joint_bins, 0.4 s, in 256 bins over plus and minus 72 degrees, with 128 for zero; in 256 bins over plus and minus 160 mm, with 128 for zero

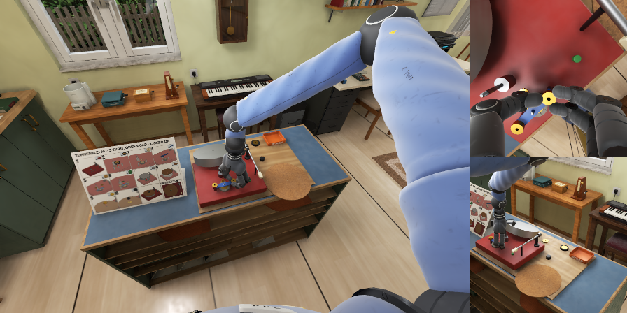R joints 102 22 -128 110 -52 -1 -54, 673 -67 950, 1 4 -100, -67 -74 -4, 12, tips 0 -21 159, 15 15 160, -15 12 160. Torso joints 864. Base. Head -7 46. Camera 138 -14 1681, 69 -8 -72, -12 -99 0

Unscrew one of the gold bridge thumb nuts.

133 123 119 128 137 131 55 0 128 128 128 128 128 128 128 128 128 130 128 128 128 128 128
